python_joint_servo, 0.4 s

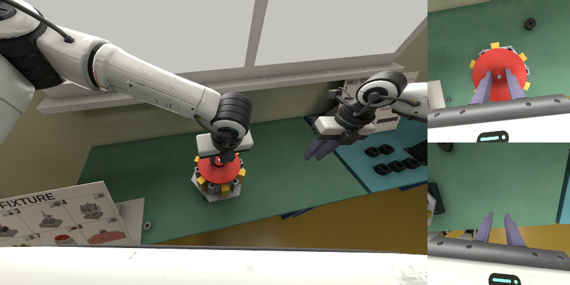R joints 98 68 -105 109 -90 82 -140, 423 -345 177, 0 0 -100, 0 -100 0, 31. L joints 104 6 -108 109 -95 76 -65, 395 -13 189, 25 5 -97, 21 -98 0, 35. Torso joints 401. Base. Head 1 52. Camera 145 1 603, 62 1 -79, 2 -100 0
right.servo_j([1.702, 1.187, -1.826, 1.896, -1.568, 1.432, -2.440])
right.gripper.move(0.031)
left.servo_j([1.819, 0.112, -1.880, 1.894, -1.664, 1.333, -1.140])
left.gripper.move(0.035)
torso.move(0.401)
base.move(0.000, 0.000, 0.000)
head.move(0.016, 0.907)

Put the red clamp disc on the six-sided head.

left.servo_j([1.800, 0.109, -1.898, 1.893, -1.688, 1.320, -1.131])
left.gripper.move(0.025)
